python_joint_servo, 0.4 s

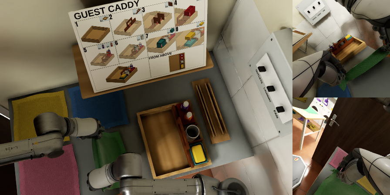R joints 63 33 -57 125 86 -68 -13, 436 83 1028, -2 4 -100, -34 94 5, 1, tips 18 46 132, 25 62 135, 6 63 136, -11 57 132. L joints 98 65 -107 115 107 -25 -14, 611 145 1029, 0 -2 -100, -33 94 -2, 0, tips 18 -48 132, 25 -61 135, 6 -60 135, -12 -56 131. Torso joints 773. Base. Camera 415 -76 2083, 34 3 -94, 11 -99 1
right.servo_j([1.104, 0.568, -1.001, 2.173, 1.498, -1.192, -0.225])
right.gripper.move(0.001)
right.move_thumb(0.018, 0.046, 0.132)
right.move_index(0.025, 0.062, 0.135)
right.move_middle(0.006, 0.063, 0.136)
right.move_ring(-0.011, 0.057, 0.132)
left.servo_j([1.716, 1.130, -1.864, 2.007, 1.874, -0.434, -0.237])
left.gripper.move(0.000)
left.move_thumb(0.018, -0.048, 0.132)
left.move_index(0.025, -0.061, 0.135)
left.move_middle(0.006, -0.060, 0.135)
left.move_ring(-0.012, -0.056, 0.131)
torso.move(0.773)
base.move(0.000, 0.000, 0.000)

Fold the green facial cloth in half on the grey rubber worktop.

right.servo_j([1.190, 0.525, -0.969, 2.158, 1.544, -1.224, -0.155])
right.gripper.move(0.000)
right.move_thumb(0.020, 0.068, 0.122)
right.move_index(0.022, 0.046, 0.128)
right.move_middle(0.006, 0.053, 0.131)
left.servo_j([1.753, 1.209, -1.814, 2.020, 1.988, -0.523, -0.322])
left.move_thumb(0.020, -0.069, 0.122)
left.move_index(0.022, -0.044, 0.128)
left.move_middle(0.006, -0.053, 0.131)
left.move_ring(-0.012, -0.055, 0.131)
torso.move(0.772)
